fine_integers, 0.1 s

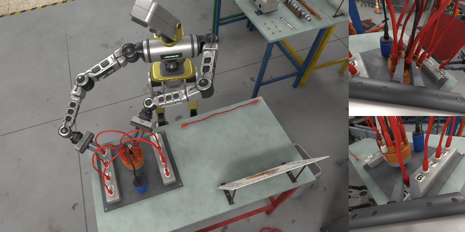R 508 -426 93, 43 81 -41, 88 -47 0, 14. L 517 -231 158, 79 -46 -40, -50 -87 1, 14. Base. Camera 1141 -18 1275, -56 0 -83, 9 99 -7
50846,-42577,9332,-19281,-11672,-12491,1415,51711,-23144,15823,23355,-6194,15187,1418,0,0,0

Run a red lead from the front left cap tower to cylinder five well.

50850,-42575,7639,-19339,-11672,-12389,14,51715,-23147,14134,23445,-6218,15084,13,-3,-1,0
